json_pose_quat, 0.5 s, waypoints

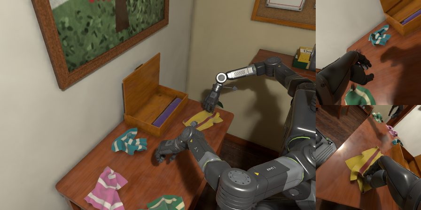R 469 -277 24, 0 1 -100, 12 99 1, 0, tips 14 36 124, 23 45 124, 3 46 124, -13 47 122, -28 49 109. L 520 271 133, 1 0 -100, -100 -9 -1, 21, tips 15 -29 124, 21 -65 125, 4 -65 125, -13 -65 121, -27 -67 110. Camera 237 894 982, 37 -69 -62, -88 -47 0
{"right": {"position": [0.469, -0.277, 0.024], "rotation": [0.001, 0.062, 0.998, 0.005], "gripper": 0.000, "thumb": [0.014, 0.036, 0.124], "index": [0.023, 0.045, 0.124], "middle": [0.003, 0.046, 0.124], "ring": [-0.013, 0.047, 0.122], "little": [-0.028, 0.049, 0.109]}, "left": {"position": [0.520, 0.271, 0.133], "rotation": [0.002, -0.739, 0.674, -0.002], "gripper": 0.021, "thumb": [0.015, -0.029, 0.124], "index": [0.021, -0.065, 0.125], "middle": [0.004, -0.065, 0.125], "ring": [-0.013, -0.065, 0.121], "little": [-0.027, -0.067, 0.110]}}

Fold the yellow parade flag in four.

{"right": {"position": [0.469, -0.320, 0.023], "rotation": [0.002, 0.054, 0.999, 0.003], "thumb": [0.017, 0.056, 0.116], "index": [0.019, 0.037, 0.120], "middle": [0.005, 0.042, 0.122], "ring": [-0.013, 0.048, 0.122]}, "left": {"position": [0.519, 0.271, 0.132], "ring": [-0.013, -0.065, 0.122]}}
